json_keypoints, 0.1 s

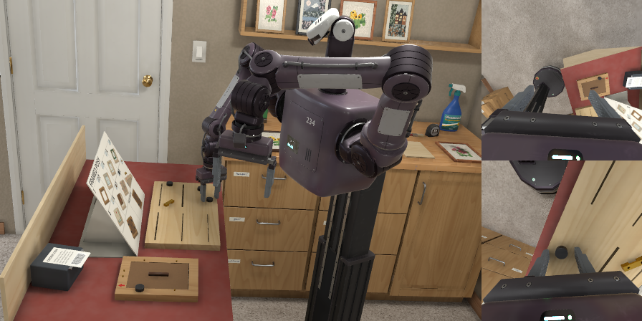R 148 -502 40, 0 0 -100, 100 9 0, 50. L 424 181 469, 0 0 -100, 70 -71 0, 110. Base. Camera 985 1108 1020, -47 -78 -41, -88 47 9
{"right": {"points": [147.9, -502.2, 160.4, 112.9, -505.7, 40.5, 182.3, -499.2, 40.3]}, "left": {"points": [423.9, 181.0, 589.5, 469.4, 134.9, 469.4, 377.9, 227.2, 469.6]}, "base": [0.0, 0.0, 0.000]}

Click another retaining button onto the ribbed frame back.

{"right": {"points": [148.2, -501.8, 155.5, 133.1, -503.4, 35.6, 162.7, -500.7, 35.5]}, "left": {"points": [423.9, 181.0, 589.5, 469.4, 134.8, 469.4, 377.9, 227.1, 469.6]}}
